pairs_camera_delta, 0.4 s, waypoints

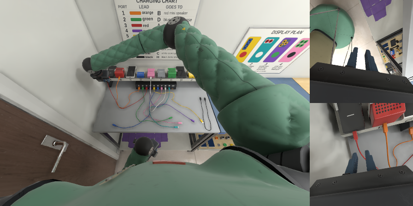R -373 -174 834, -1 21 98, 100 0 1, 22. L -6 308 687, 22 50 84, 64 -73 26, 21. Base. Head -9 54. Camera 1550, 0 -58 -82

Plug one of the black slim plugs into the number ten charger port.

R: position x=+98 y=+34 z=-10 rotation rx=+0.5 ry=+0.2 rz=+0.2 | L: position x=+1 y=-1 z=+1 rotation rx=+0.0 ry=-0.1 rz=+0.0 | base forward=+0 left=+0 turn_left=+0.0
